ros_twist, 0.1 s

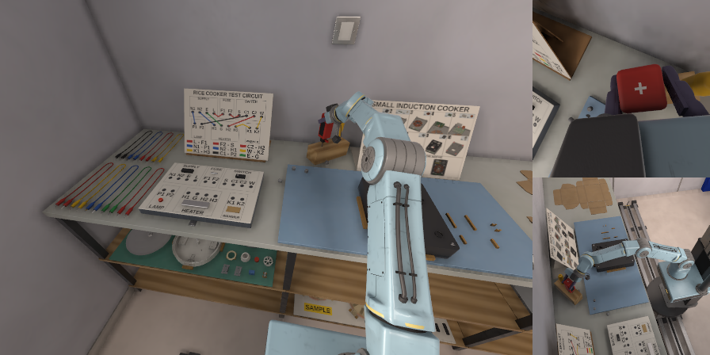R 858 93 196, 65 47 -60, 58 -81 0, 50. Base. Camera 23 198 598, 74 12 -67, 16 -99 0

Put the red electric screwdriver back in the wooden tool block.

twist: {linear: {x: 0.000, y: 0.000, z: 0.000}, angular: {x: 0.00, y: 0.00, z: 0.00}}
gripper: {position: 0.055}
cmd_vel: {linear: {x: 0.000, y: 0.000}, angular: {z: 0.00}}
